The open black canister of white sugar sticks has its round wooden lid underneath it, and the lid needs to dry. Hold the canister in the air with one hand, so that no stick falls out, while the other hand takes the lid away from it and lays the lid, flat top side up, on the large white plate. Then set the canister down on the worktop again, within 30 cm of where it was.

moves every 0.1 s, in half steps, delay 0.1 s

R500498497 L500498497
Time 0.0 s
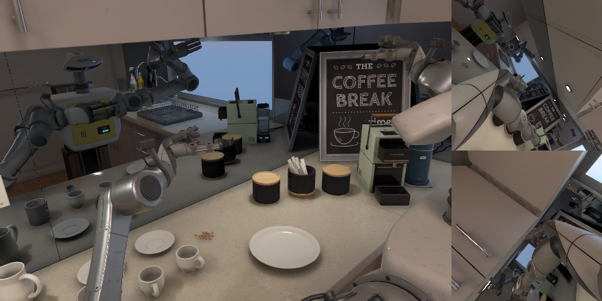C520 R602515493425484564566478572104t509490633i525612635m507613635r489613631e694570462 L484558444586487550550499413103t509510633i525388635m507387635r489387631e447627336

R496502501500498500500 L500500497
R487510509501496501500 L503504497500500503500
R473526524501492501500 L504510496497498505500
R458542540503488503500 L506516498494498508500
R449558548504484504500 L507524499492498512500
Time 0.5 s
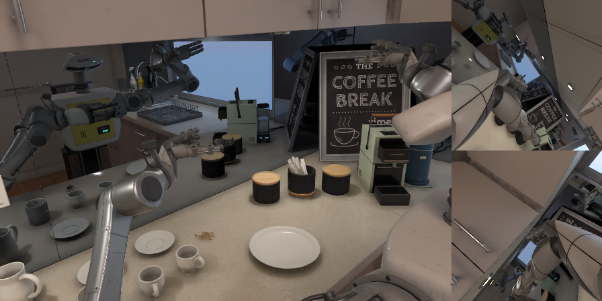C520 R598519498422483561563478575104t509490633i525612635m507613635r489613631e694572463 L484560444586490551551498414103t509510633i525388635m507387635r489387631e447626335

R446570551504482504500 L509528498491498516500
R449578548502480506500 L510530496491496516500
R451582544502480506500e498548510 L511532498491496516500
R458578534497488500500e492518509 L511532498490496519500
R465570523486502494500e484472515 L510532496489498518500
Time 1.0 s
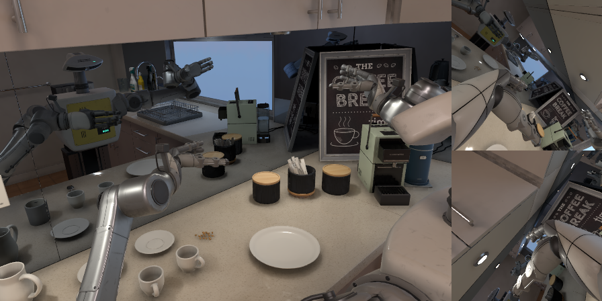C520 R583539511414478547551479583104t509490633i525612635m506613635r489613631e694582465 L487569444584506553554498416103t509510633i525388635m507387635r489387631e444623331

R472564514478514487500e469444522 L509532495489498518500
R477562510474520486500e457464536 L509532495491496516500
R481562509473522484500 L510532496491496516500
R480564507471522483500 L513532499489498518500
R481568506473520481500 L511532501489498518500
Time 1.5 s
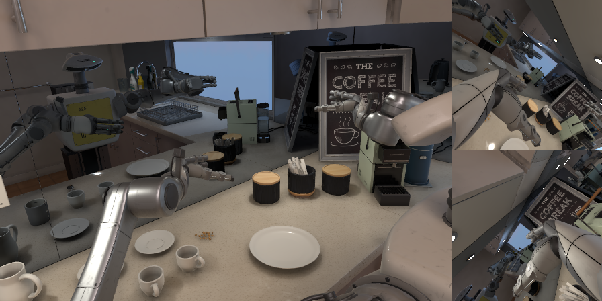C520 R576557515421498561561490578104t509490633i525612635m506613635r489613631e685577473 L490579444580525554556499417103t509510633i525388635m507387635r489387631e442618328

R483570502474520483500 L513530499489496518500
R485570498473520484500e429518544 L513530497489496518500
R486572496473522484500e434496537 L511530498492496518500e496486501
R489570496474520486500e440488529 L510530496491498516500e498496504
R488564495477518486500e450462523 L510528496491498514500e497488505
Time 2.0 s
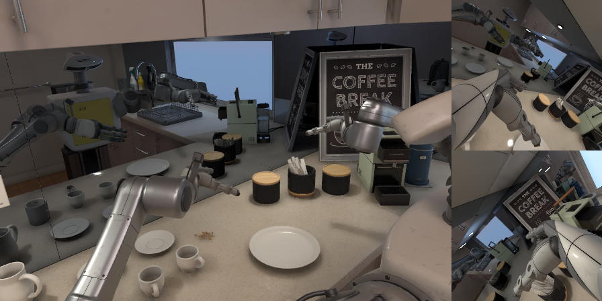C520 R573578517436526572575498567104t509490633i525612635m506613635r489613631e667583485 L492589445573542554559501419103t509510633i525388635m507387635r489387631e441612327

R489560496477516486500e455416513 L510524499491498514500
R492558497477516486500e453402507 L510524499492496515500
R495562497474518486500e446412505 L511526498492496515500
R493568498473520484500e436436509 L511526498492498515500
R492570499473520484500e433460512 L510522499492498512500
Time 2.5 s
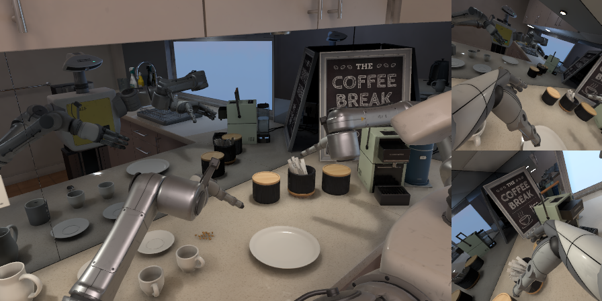C520 R570597516453548574584501554104t509490633i525612635m506613635r489613631e653565489 L495597445565555552561502421103t509510633i525388635m507387635r489387631e440609329

R494560500477516486500e441478509 L507518499494498508500
R496542498482512489500e458488507 L506510500497498505500
R499522496489506494500e474496504 L506504498498500504500
Re487496501
hold
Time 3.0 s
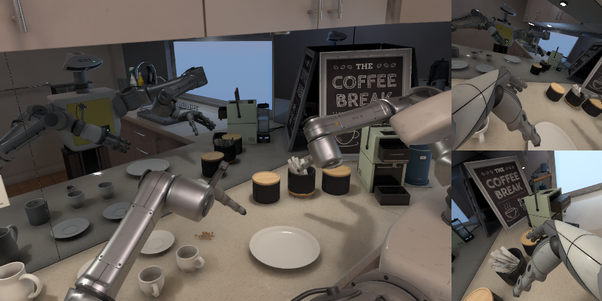C520 R569610516466563570590500543104t509490633i525612635m506613635r489613631e641558490 L496601445561561550562503421103t509510633i525388635m507387635r489387631e440607331

R501498499500500500500
hold
hold
hold
R503496497 L502496496
hold
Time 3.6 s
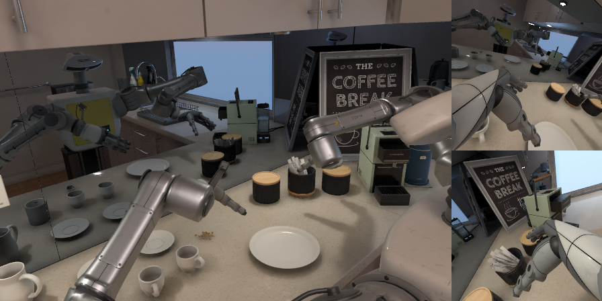C520 R569610516466563570590500543104t509490633i525612635m506613635r489613631e641558490 L496601445561561550561503421103t509510633i525388635m507387635r489387631e440607331

R500496497
hold
hold
R500506506500506500500
R495514515500512500500e468506507
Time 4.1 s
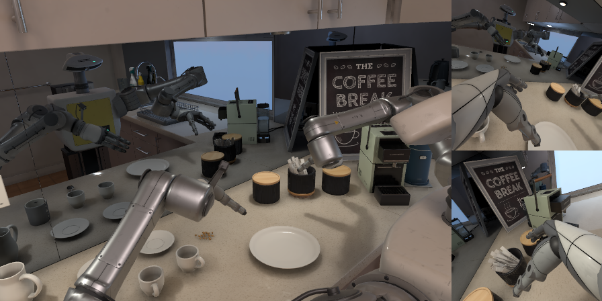C520 R569609516466563570590500543104t509490633i525612635m506613635r489613631e641557490 L496601445561561550561503421103t509510633i525388635m507387635r489387631e439607331

R489526526500522500500e450504510
R484534536500528500500e434504510
R485540543500526500500e436500506
R486540547501518499500e443494502
R489540547500510500500e452492500 L503498497
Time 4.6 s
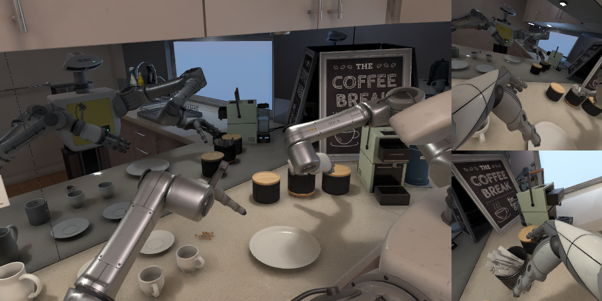C520 R566619526482563575597500523104t509490633i525612635m506613635r489613631e628558492 L496601445561561550562503421103t509510633i525388635m507387635r489387631e439607331

R490538546e462492499
R493532541e473500500
R497526532e484514503
R497520524
R496514517
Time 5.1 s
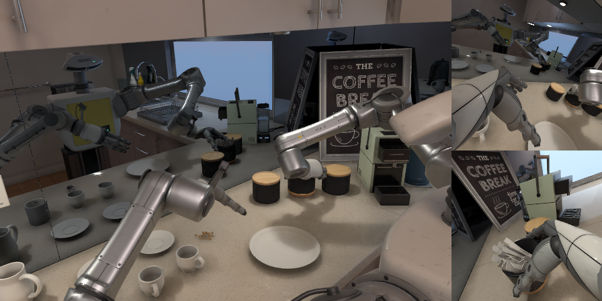C520 R564628538484563576598500520104t509490633i525613635m506613635r489613631e620558492 L496601445561561550562503421103t509510633i525388635m507387635r489387631e439607331

R498508510
hold
Ri499496501
hold
Ri499496501
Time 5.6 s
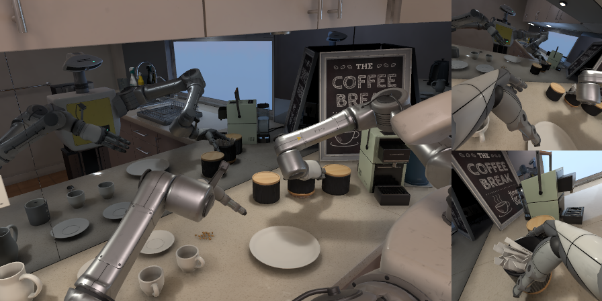C520 R564630540484563576598500521104t509490633i525614634m506613635r489613631e619559493 L496601445561561550561503421103t509510633i525388635m507387635r489387631e440607331

Ri500495501m500498500r500498500
Ri500496501m500495500r500495500
Ri500498501m500495500r500495500
Rm500495500r500495500
Rm500495500r500495500
Rt500509502i499492502m500498500
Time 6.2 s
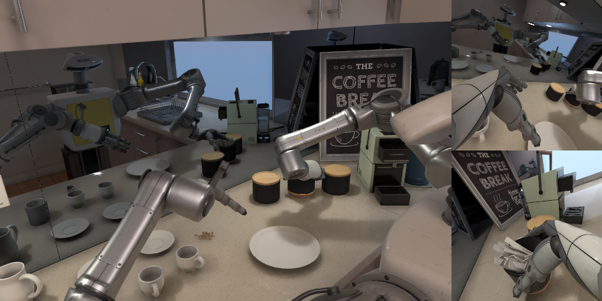C520 R564630540484563576598500521104t509489633i526614634m506607635r489607631e619559493 L496601445561561550561503421103t509510633i525388635m507387635r489387631e440607331

Rt501526504i499483503m500495500
Rt501541503i498476504m500490500
R500498497t501542501i498474504m500486500r500499500
R501496492500496500500t501541499i498474503m500484500r500492501
R504494483501492501500t500539499
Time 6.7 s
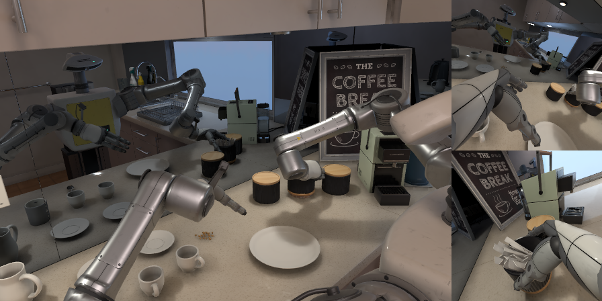C520 R564630540484563576598500521094t510498635i526610635m506606635r489605631e619559493 L496601445561561550561503421103t509510633i525388635m507387635r489387631e439607331

R506494468501484501500t500539499
R507494454500476500500t500541499
R502496439500470500500t500541499i498477502
R494496433500468500500t500541499
R483496435500466500500t499541499i498478502
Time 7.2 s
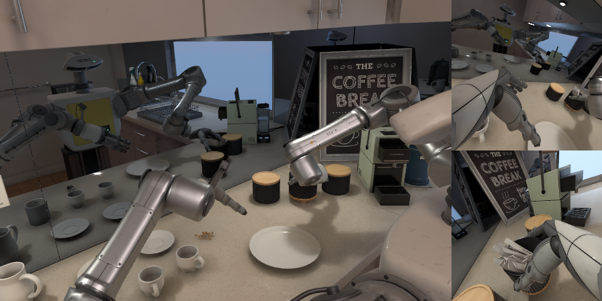C520 R563629528468563571591500541092t510497634i526606636m506604636r488602632e626556492 L496601445561561550561503421103t509510633i525388635m507387635r489387631e439607331

R471498437500466500500t499542499
R465498440500466500500t499541499
R462498442499464501500t499541499
R465498443497464500500t499541499e493488495
R468498440500466500500t499541499r501494500
